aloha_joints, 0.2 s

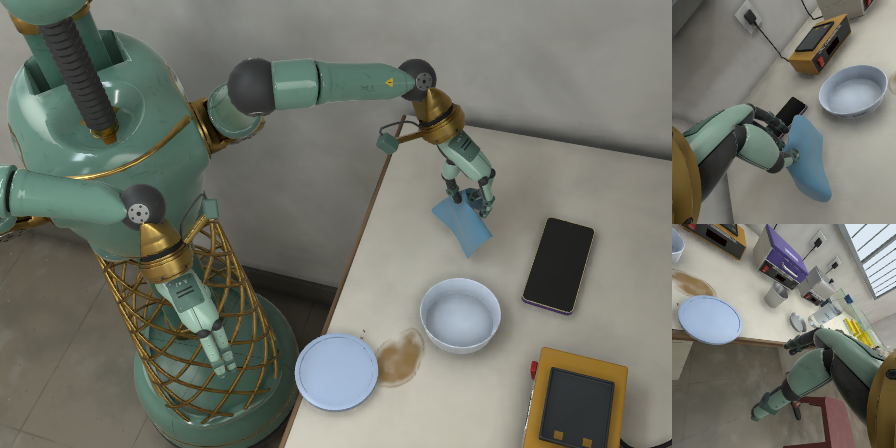R joints 149 3 59 93 113 61 -102, 406 18 920, 0 0 -100, 100 0 0, 81, tips 13 -10 103, 18 89 104, 3 89 105. L joints 142 -4 -71 101 -105 54 117, 369 425 901, 3 -6 -100, -85 -52 1, 12, tips 14 -28 103, 17 -70 106, 4 -35 104. Torso joints 509. Camera 918 18 1778, -56 21 -80, 45 89 -8
[2.476, -0.068, -1.239, 1.758, -1.830, 0.949, 2.039, 0.15, 0.014, -0.028, 0.103, 0.017, -0.070, 0.106, 0.004, -0.035, 0.104, 2.597, 0.048, 1.022, 1.622, 1.976, 1.060, -1.782, 1.00, 0.013, -0.010, 0.103, 0.018, 0.089, 0.104, 0.003, 0.089, 0.105, 0.509]

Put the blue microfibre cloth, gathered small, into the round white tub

[2.437, -0.102, -1.176, 1.651, -1.823, 1.005, 2.148, 0.10, 0.013, -0.032, 0.102, 0.017, -0.068, 0.105, 0.004, -0.036, 0.103, 2.598, 0.050, 1.022, 1.625, 1.976, 1.059, -1.782, 1.00, 0.013, -0.010, 0.103, 0.018, 0.089, 0.104, 0.003, 0.089, 0.105, 0.510]
